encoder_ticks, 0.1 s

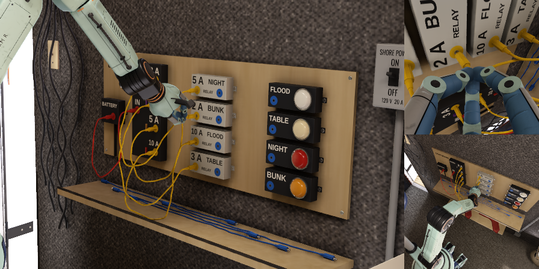R joints -4 16 115 130 28 68, 602 133 306, 77 42 -49, -62 31 -72, 0, tips 0 -4 147, 5 4 148, -5 4 149. Torso joints 246. Base. Camera -320 -1475 583, 52 84 -18, 85 -52 2
2006,2232,3359,3522,2370,2826,0,0,-4,147,5,4,148,-5,4,149,246,0,0,2048

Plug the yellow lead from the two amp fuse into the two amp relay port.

2005,2234,3356,3524,2370,2825,70,0,37,108,-40,-24,86,41,-24,86,246,0,0,2048
